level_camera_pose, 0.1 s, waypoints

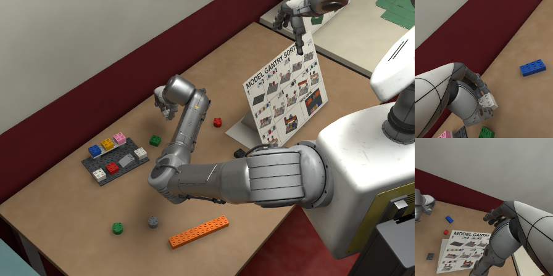R 278 805 1130, 0 100 0, -37 0 93, 104, tips 9 -10 133, 25 112 135, 7 113 135, -11 113 131. L -56 1208 1220, 0 100 1, 46 1 -89, 25, tips 15 -30 134, 26 -71 135, 6 -71 135, -11 -46 60. Base. Camera 1306, 5 74 67, 100 -7 0
R570701532500600500463500593104t500500500i500500500m500500500r500500500 L486802555500600501546501411025t500500500i500500500m500500500r500500500 B500500500

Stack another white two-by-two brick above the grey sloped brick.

R570701533500600500463500593104 L478801544501600500552500414010t505460482i497520493m500519491r500501501
